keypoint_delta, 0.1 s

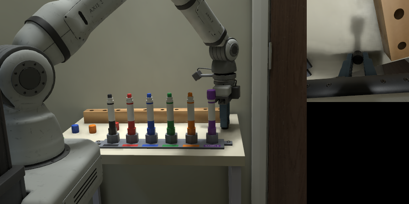R 203 332 1109, 0 100 0, 39 0 92, 21. Base. Camera 353, -1 23 97, 100 5 0

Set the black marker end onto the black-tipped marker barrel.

R489483497506501504495501496 B500500500
